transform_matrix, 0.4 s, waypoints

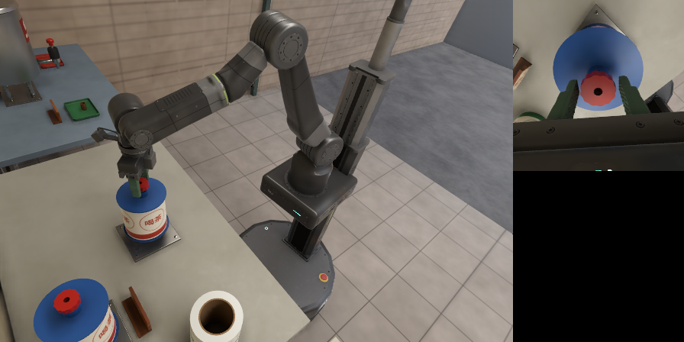R 593 -214 224, 0 0 -100, -77 -64 0, 52. Base. Camera 858 360 855, -59 -44 -67, -69 71 14
matrix: 0.636 -0.771 -0.001 0.593 -0.771 -0.636 0.002 -0.214 -0.002 -0.001 -1.000 0.224; gripper: 0.052
base: 0.000 0.000 0.000

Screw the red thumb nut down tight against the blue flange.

matrix: 0.837 -0.546 -0.005 0.593 -0.546 -0.837 0.002 -0.214 -0.006 0.001 -1.000 0.224; gripper: 0.028
